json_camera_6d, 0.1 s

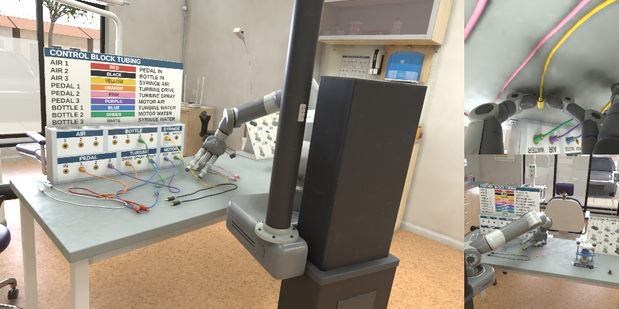R -142 72 1493, -52 83 19, -17 12 -98, 14, tips 0 -20 157, 30 124 157, 0 18 160, -30 125 157. Base. Camera 1283, 10 -97 -24
{"arm": {"position": [-0.142, 0.072, 1.493], "rotation": [0.838, 0.540, -0.085, -0.174, 0.116, -0.978], "gripper": 0.014, "thumb": [0.000, -0.020, 0.157], "index": [0.030, 0.124, 0.157], "middle": [0.000, 0.018, 0.160], "ring": [-0.030, 0.125, 0.157]}, "base": [0.000, 0.000, 0.000]}

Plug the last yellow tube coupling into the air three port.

{"arm": {"position": [-0.144, 0.076, 1.493], "rotation": [0.837, 0.540, -0.087, -0.172, 0.109, -0.979], "gripper": 0.006, "thumb": [0.000, -0.017, 0.159], "index": [0.030, 0.124, 0.157], "middle": [0.000, 0.013, 0.160], "ring": [-0.030, 0.125, 0.156]}, "base": [0.000, 0.000, 0.000]}
